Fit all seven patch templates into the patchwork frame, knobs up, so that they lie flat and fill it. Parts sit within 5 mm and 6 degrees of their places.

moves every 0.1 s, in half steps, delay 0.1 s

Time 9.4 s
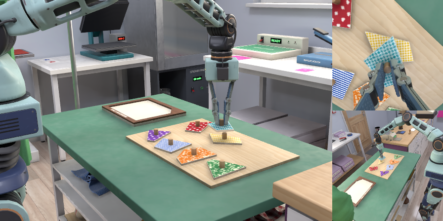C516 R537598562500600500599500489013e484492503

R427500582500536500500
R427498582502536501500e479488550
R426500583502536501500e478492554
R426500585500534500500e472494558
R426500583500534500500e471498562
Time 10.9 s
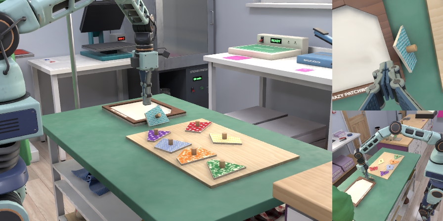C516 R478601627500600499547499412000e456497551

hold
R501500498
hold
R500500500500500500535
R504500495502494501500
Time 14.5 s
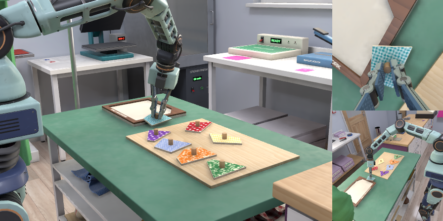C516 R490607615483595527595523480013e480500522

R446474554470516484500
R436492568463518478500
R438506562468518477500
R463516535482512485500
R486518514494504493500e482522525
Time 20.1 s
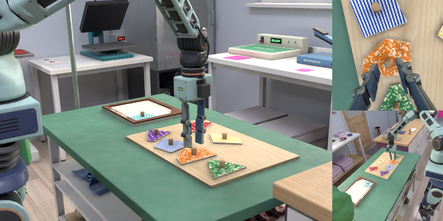C516 R518607530500600500575500566034e481483473

R500526500500500500465
R503514499
hold
R500502500
hold
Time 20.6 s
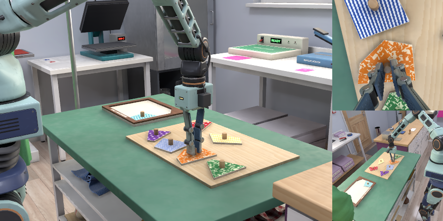C516 R519611530500600500575500566014e483485474

hold
R500478500
R500458500
R500446500
R500450500
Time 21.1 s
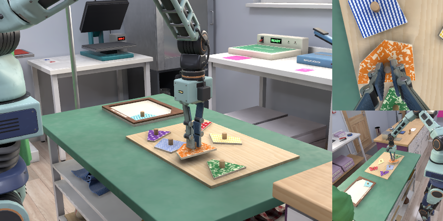C516 R519604530500600500575500566013e480480472

R500470500
hold
R500500500
hold
hold
B500503500
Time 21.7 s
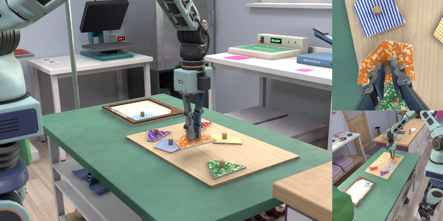C516 R518600530500600500575500566013e479478472

B500509500
B499516500
B499522500
B499526500
B499530500
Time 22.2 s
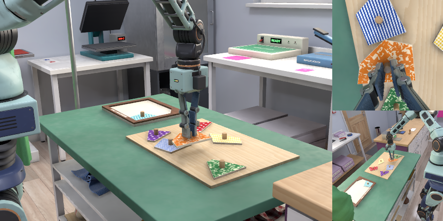C516 R514600537500600500575500566013e473478480

B499533500
B499534500
B499534500
B499533500
B499531499
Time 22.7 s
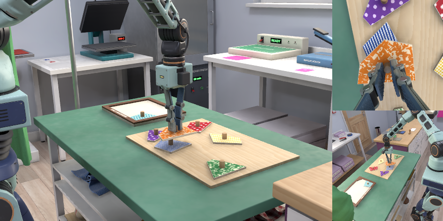C516 R504600552500600500575500566013e463478495

B499526499
B499522500
B499517500
B500511500
hold
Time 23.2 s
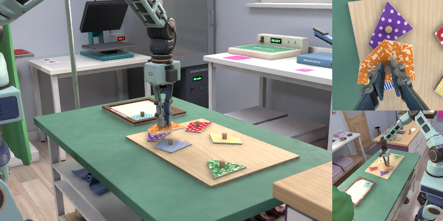C516 R496600562500600500576500566013e456478504

hold
hold
hold
hold
R500500513500512500500
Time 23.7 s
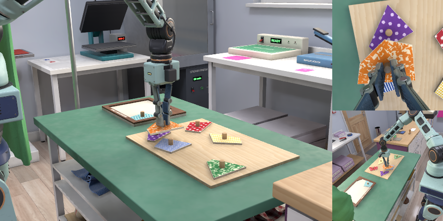C516 R496600562500600500576500566013e457478504

R498500529500528500500
R498496551498550499500
R498490568498566499500
R495492575498574499500
R495498575500576500500
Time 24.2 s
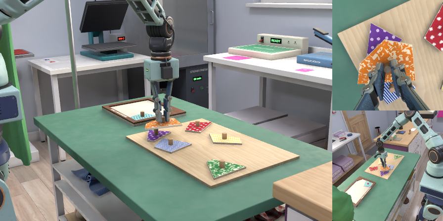C516 R496599575500600500596500528013e457477518

R497498576500576500500e500508564
R497498578500576500500
R495500577500576500500
R495500577501576498500
R497500578501578498500
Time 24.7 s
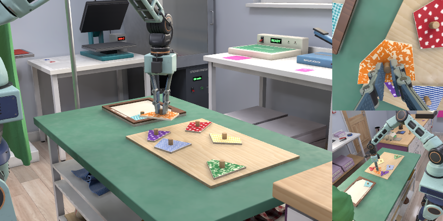C516 R494599596499600500591501458013e455479537

R497500578500578500500
R497500576498576499500
R495500575498576499500e485526563
R495500575501576498500
R498502574501576498500
